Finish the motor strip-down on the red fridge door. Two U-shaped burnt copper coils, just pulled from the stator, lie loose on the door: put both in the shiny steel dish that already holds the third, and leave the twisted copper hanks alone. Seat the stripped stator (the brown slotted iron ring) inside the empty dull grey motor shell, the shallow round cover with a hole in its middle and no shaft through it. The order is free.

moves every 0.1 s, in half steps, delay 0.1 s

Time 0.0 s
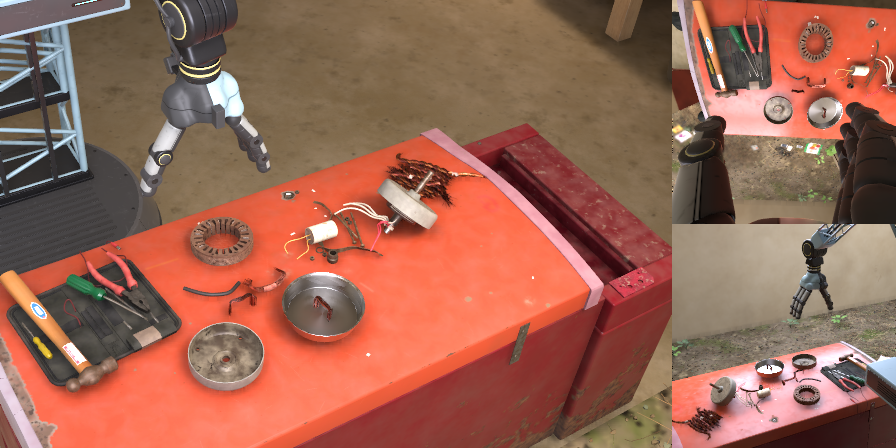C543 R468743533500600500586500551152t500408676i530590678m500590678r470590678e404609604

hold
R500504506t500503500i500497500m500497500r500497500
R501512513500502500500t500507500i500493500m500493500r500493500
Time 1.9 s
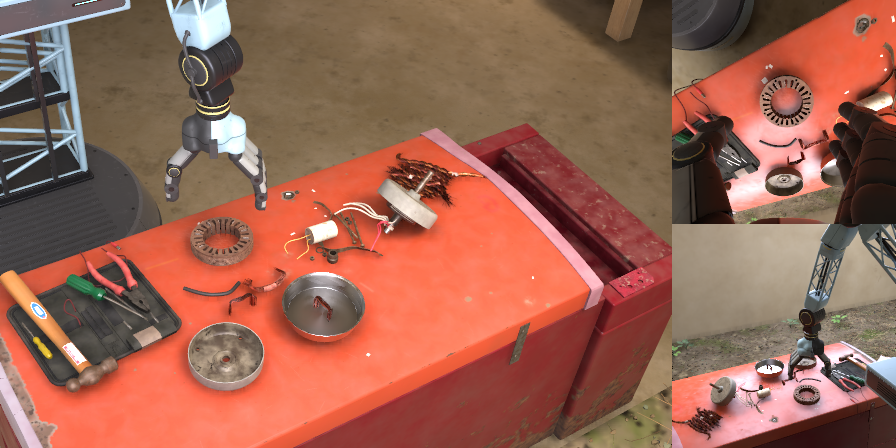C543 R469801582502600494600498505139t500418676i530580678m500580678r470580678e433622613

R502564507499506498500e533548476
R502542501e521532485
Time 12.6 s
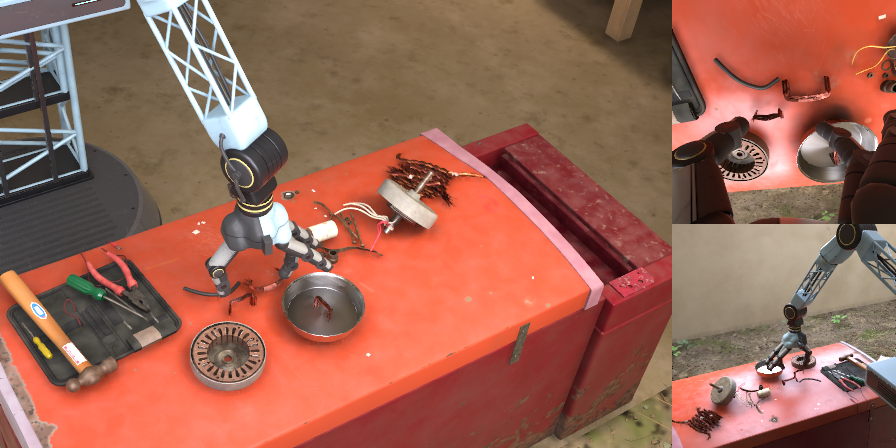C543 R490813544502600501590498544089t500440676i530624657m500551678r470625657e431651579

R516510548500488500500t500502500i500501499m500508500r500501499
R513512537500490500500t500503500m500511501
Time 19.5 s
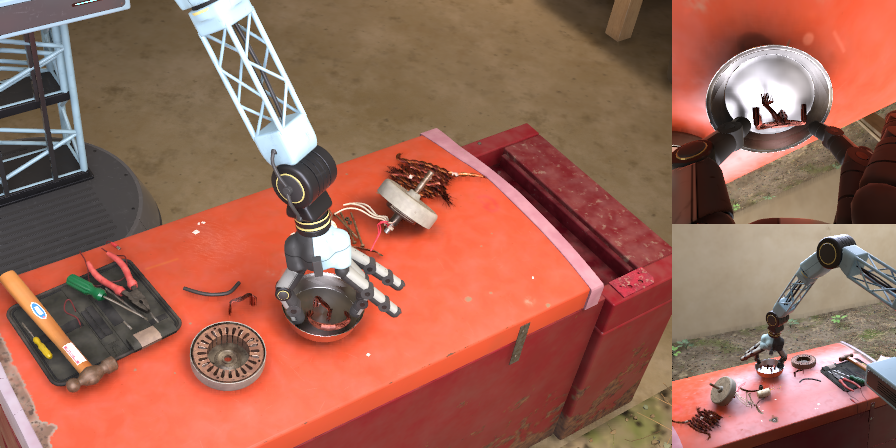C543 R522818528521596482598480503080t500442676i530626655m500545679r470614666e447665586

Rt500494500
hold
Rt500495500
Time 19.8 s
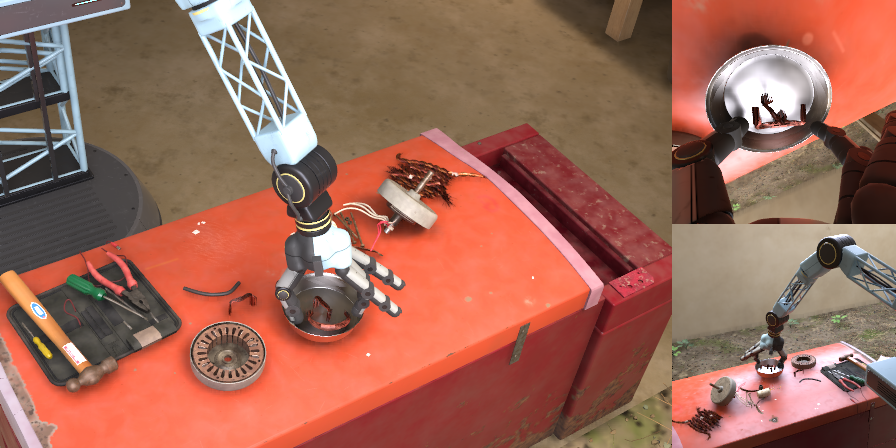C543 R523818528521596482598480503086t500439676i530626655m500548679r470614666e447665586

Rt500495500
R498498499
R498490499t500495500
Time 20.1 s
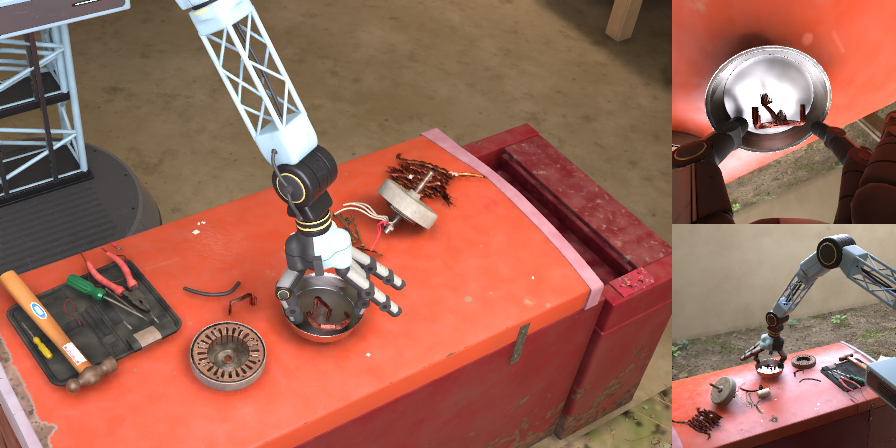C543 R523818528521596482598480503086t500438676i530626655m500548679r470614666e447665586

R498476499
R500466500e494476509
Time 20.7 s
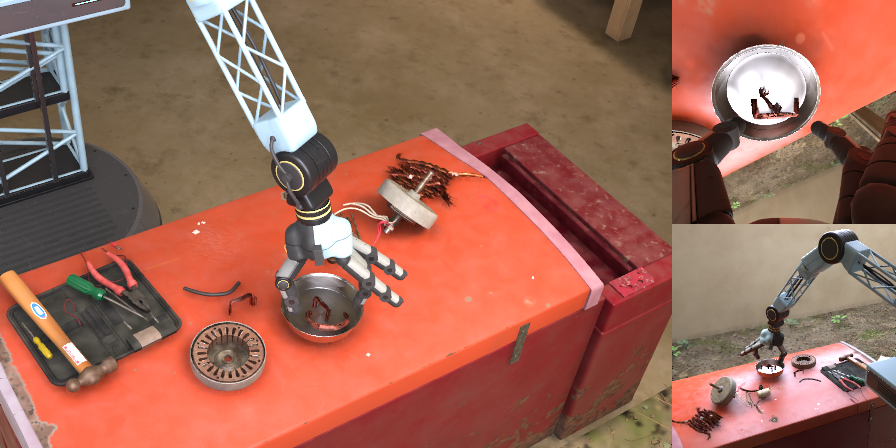C543 R523811528521596482598479503090t500435676i530626656m500549679r470613666e445660588

Rt500504500i500499501r500509492
Rt500504500
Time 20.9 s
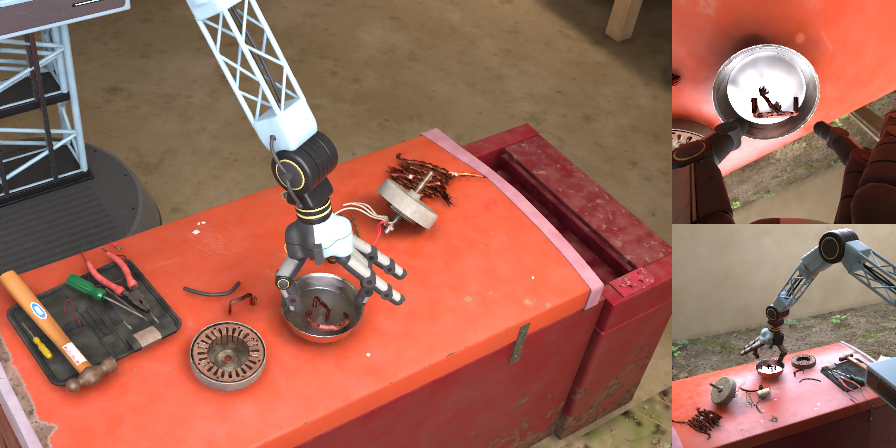C543 R523811528521596482598479503091t500439676i530625656m500553678r470617664e445660588

Rr500505496
Rt500504500
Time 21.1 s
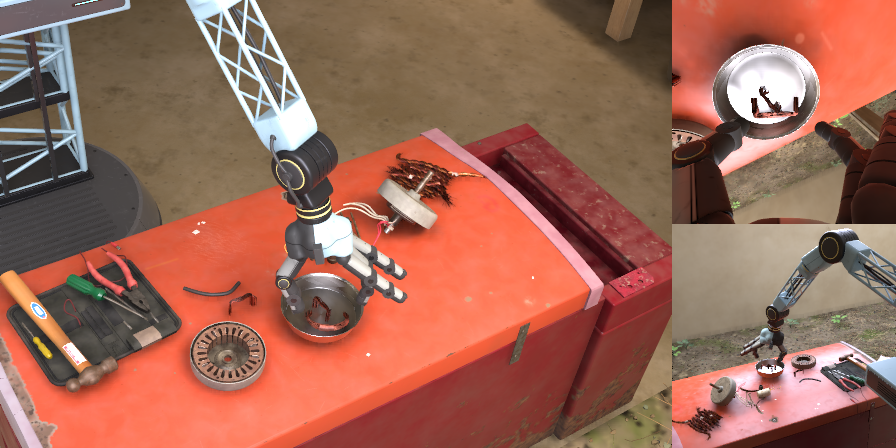C543 R523811528521596482598479503089t500441676i530625657m500554678r470620661e445660587

R498496501m500496500
R496492501500498500500t500505500m500493500
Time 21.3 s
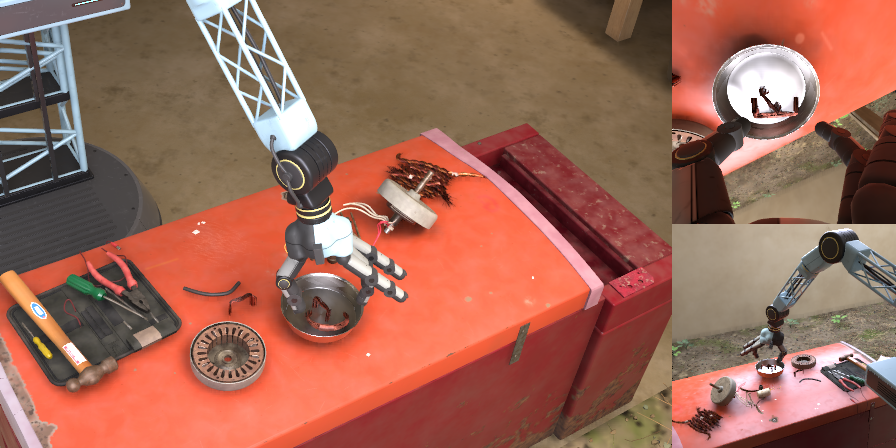C543 R523811528521596482598479503088t500443676i530625657m500554678r470624658e445659588

R484488504499488502500t500508500m500490500
R467492506499468504500t500511500m500489500
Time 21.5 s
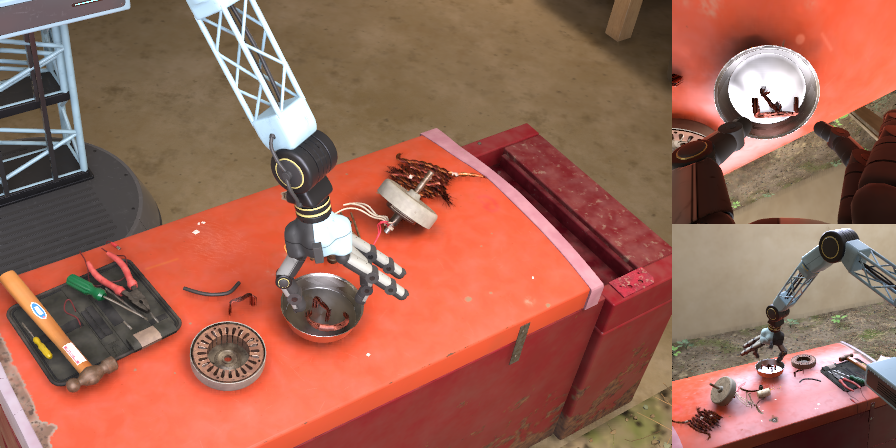C543 R522810529521596483598479505081t500445676i530625657m500549678r470625657e443658587

R455496507498452508500t500512500m500488500
R452500508497444510500t500512500m500488500
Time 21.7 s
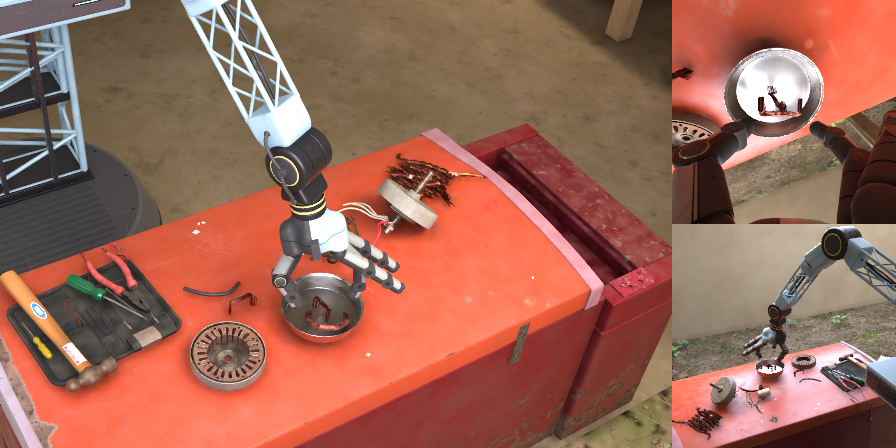C543 R519809529522596484597481514072t500450676i530625657m500544678r470625657e441657585

R458502510497440510500t500512500m500488500
R463502507498438508500t500512500m500488500
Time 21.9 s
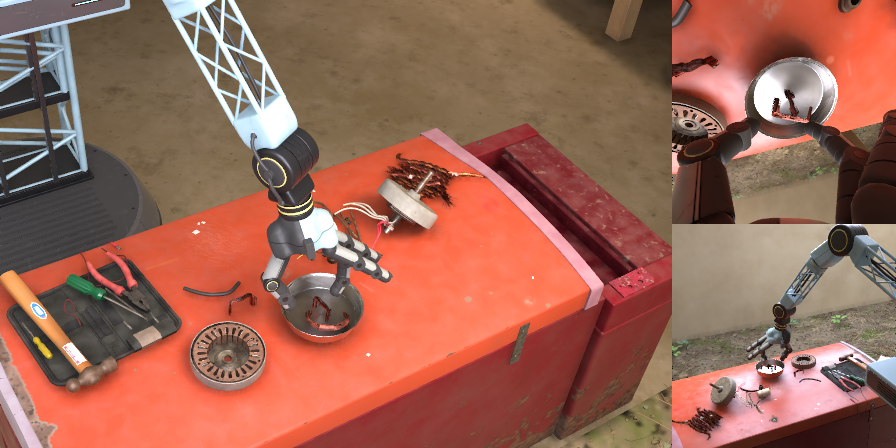C543 R513809531521597488590486540054t500458676i530625657m500535678r470625657e433655578

R464504505500438508500t500512500m500490500
R465502505499440510500t500511500m500495500
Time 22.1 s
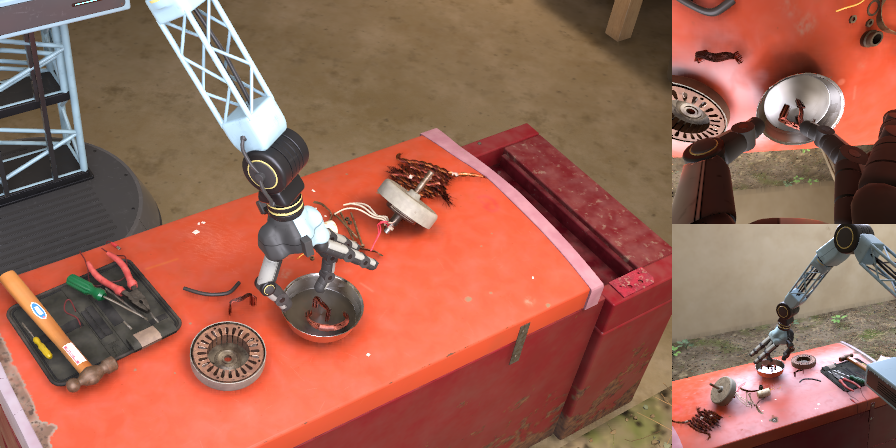C543 R509810531520598492578489561040t500465676i530625657m500528678r470625657e427656572

R467502506497440510500t500505500m500497500e465506470
R469504508497440510500m500499500
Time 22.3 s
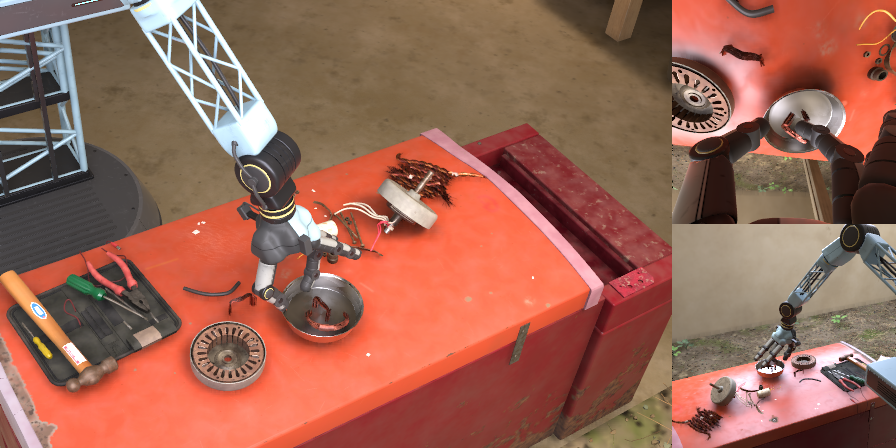C543 R506810532518598495567492574032t500470676i530625657m500525678r470625657e424656570

R467506508497440510500t500502499i500498501m500494499r500498501
R467504508497440510500t500501500i500500499m500499500r500499500
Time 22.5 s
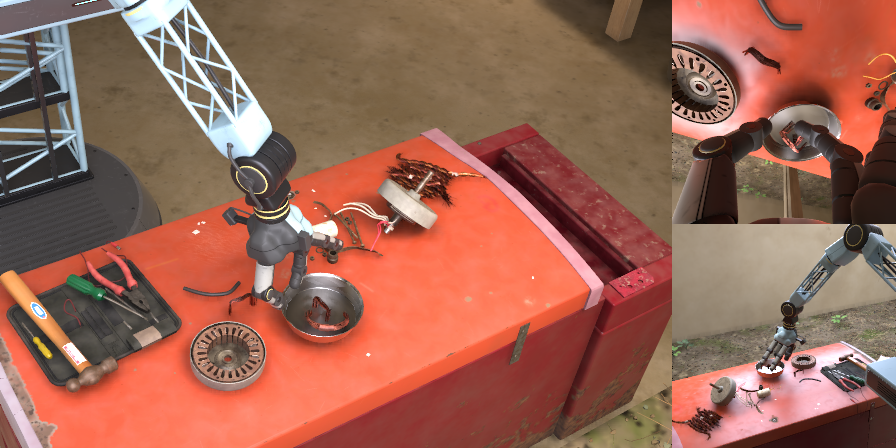C543 R502810533515599497548495588030t500472676i530625657m500524678r470625657e421656568

R467504508498440508500t500502499i500501500m500498499
R467504508498438508500t500502500m500502500r500502499
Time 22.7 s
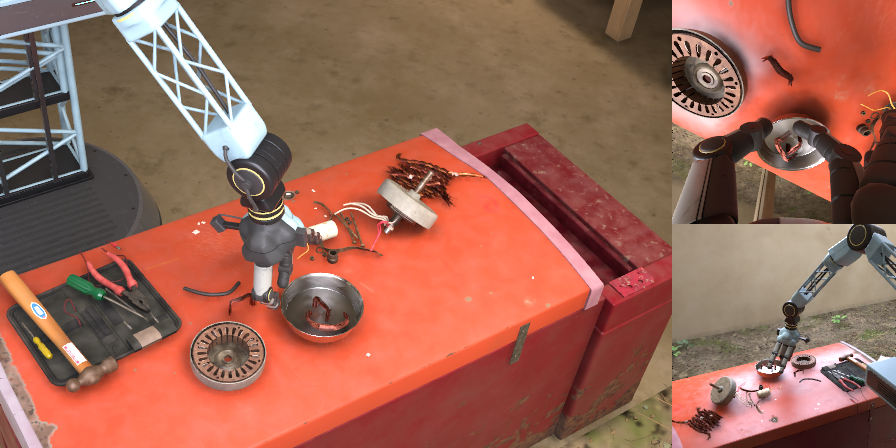C543 R498811534512599500521498598026t500473676i530623657m500522678r470623658e416658564

R463506507497438510500
R463506509497440510500
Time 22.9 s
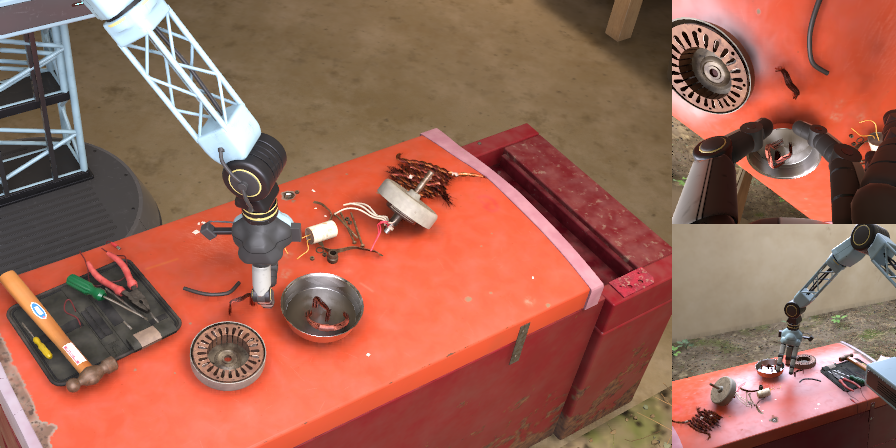C543 R493812534508600501497499600026t500474675i530625657m500522677r470625656e413659561

R462508511497442510500
R458512510497446510500
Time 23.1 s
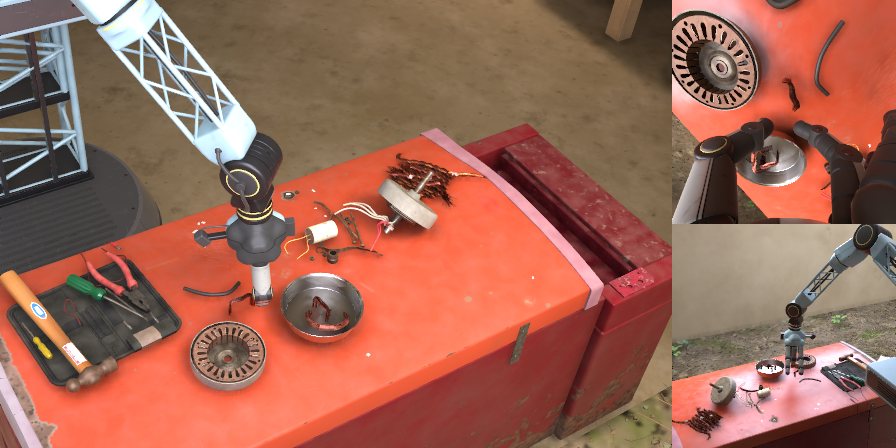C543 R489812535504600501474500597026t500474675i530625657m500523678r470625657e411659560

R467514508498460506500
R480516505499478504500
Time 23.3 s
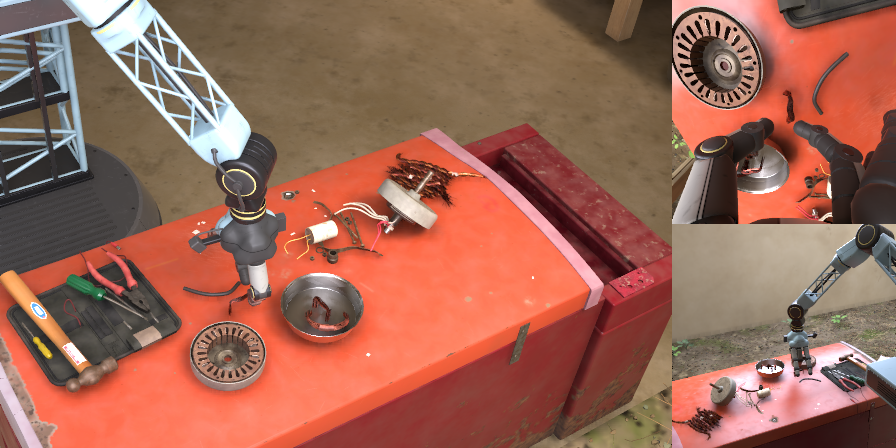C543 R486813536502600501459500591026t500474675i530625657m500523678r470625657e410659559

R491512502499492502500
hold
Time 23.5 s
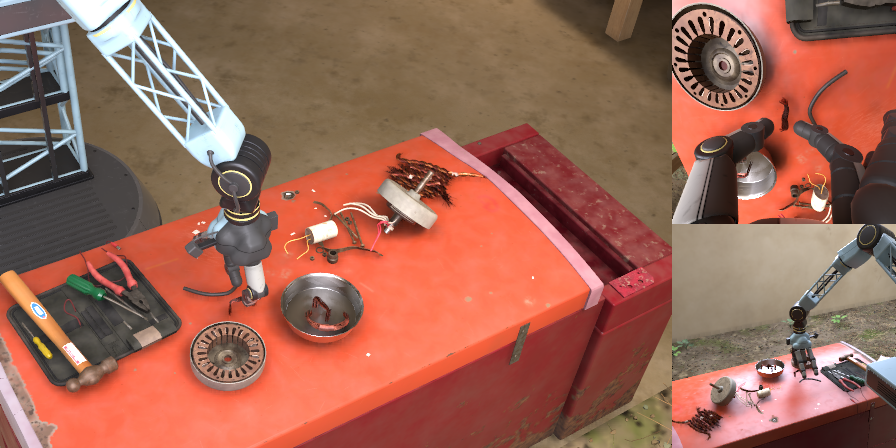C543 R483815537500600500450500587026t500474675i530625657m500523678r470625657e409660558

hold
hold
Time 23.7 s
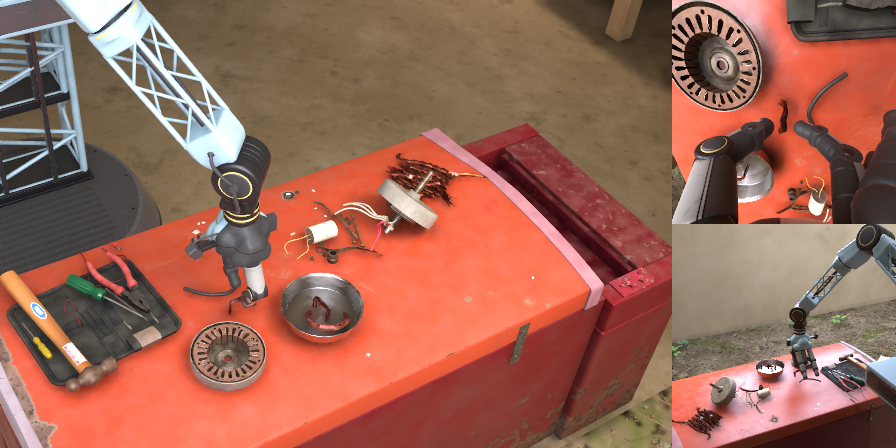C543 R483816537500600500450500587026t500474675i530625657m500523678r470625657e409660558

hold
R502508501500498500500
R504516501
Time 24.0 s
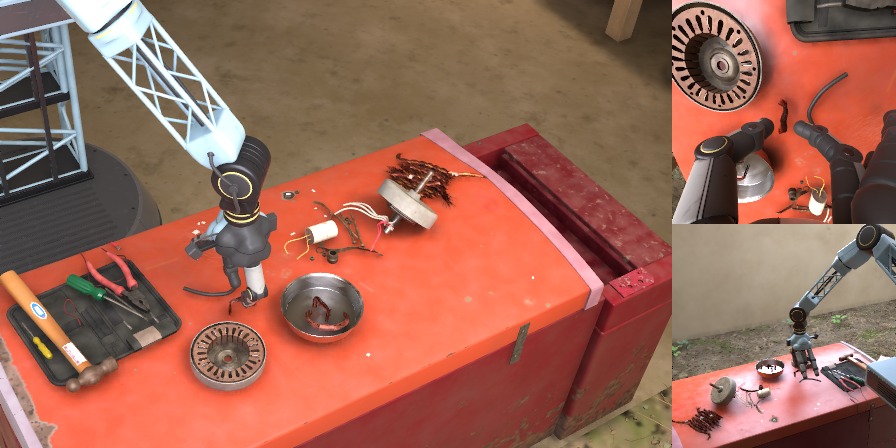C543 R483816537500600500450500587026t500474675i530625657m500523678r470625657e409661558

R504526501500498500500
R502530501498496499500
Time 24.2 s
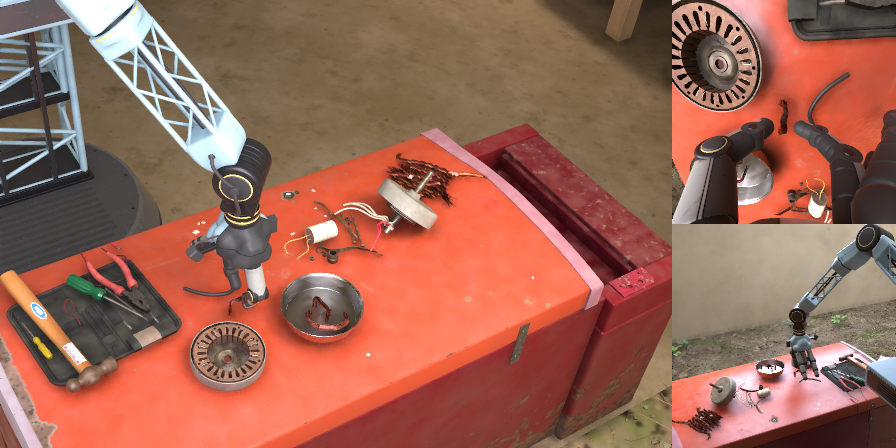C543 R483818537500600500449499586026t500474675i530625657m500523678r470625657e410662558

R500528500
R499518502
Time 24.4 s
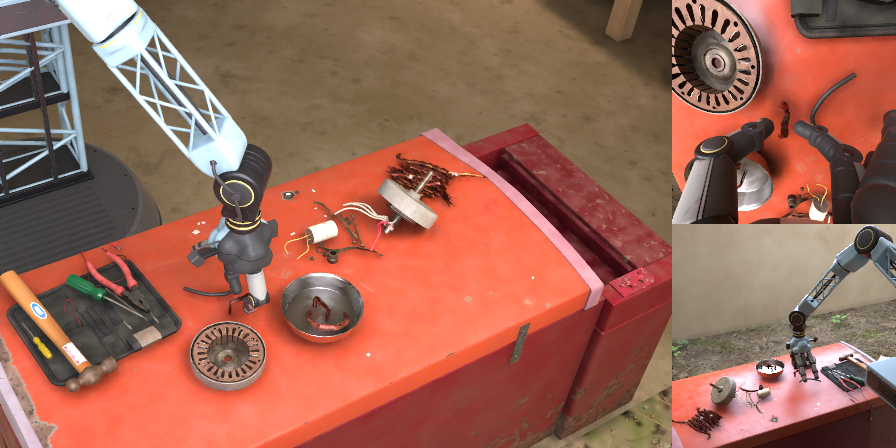C543 R484822537500600500448500585026t500474675i530625657m500523678r470625657e412665558

R500506500
R500502500
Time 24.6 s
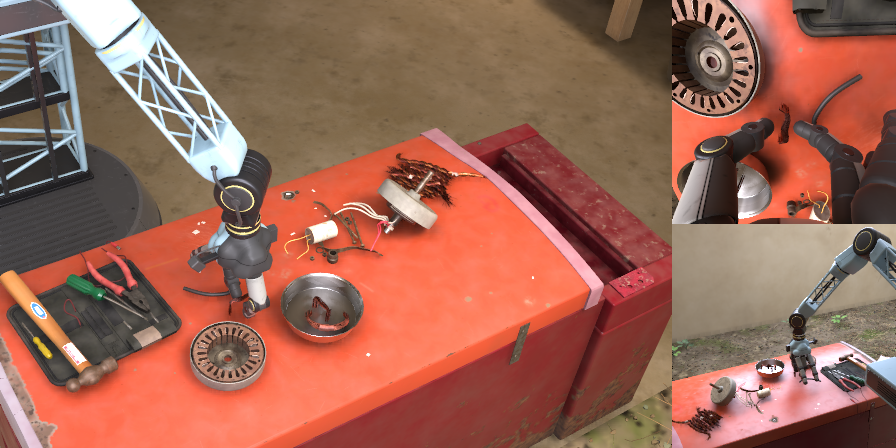C543 R484823537500600500448500585026t500474675i530625657m500523678r470625657e412666558

hold
hold
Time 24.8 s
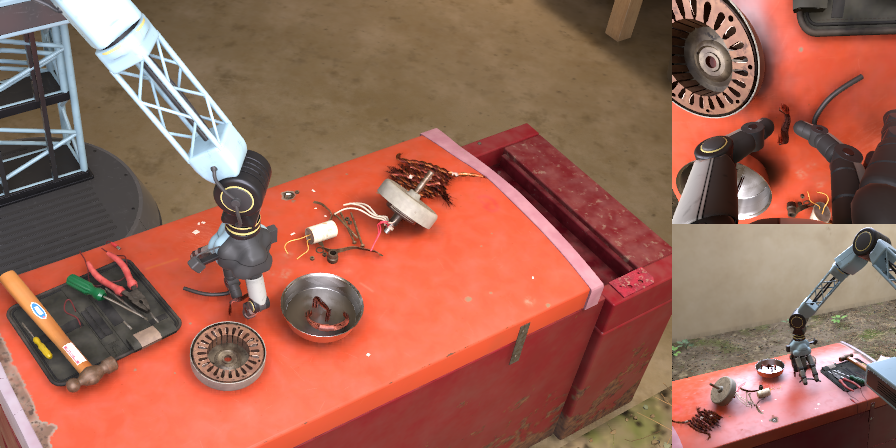C543 R484823537500600500448500585026t500474675i530625657m500523678r470625657e412666558

Rt500501500m500500501
Rt500504500m500496500
Rm500496500
Rt500504500m500495500
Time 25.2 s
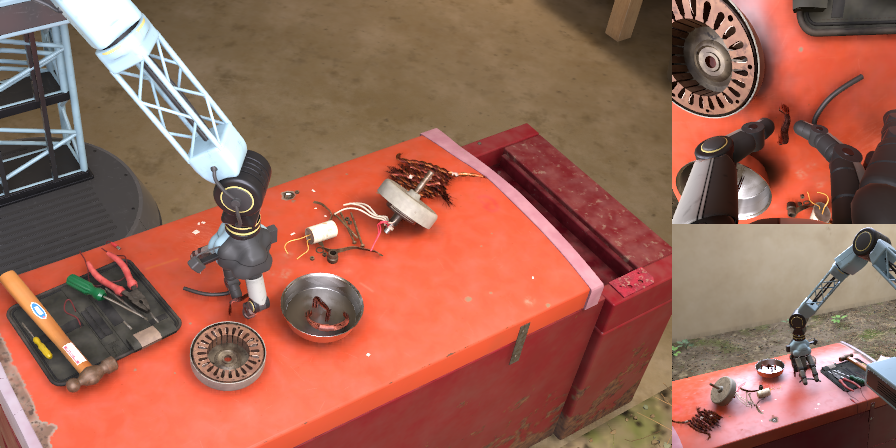C543 R484823537500600500448500585022t500476675i530625657m500522678r470625657e412666558

Rt500504500m500496500
Rt500504500m500495500
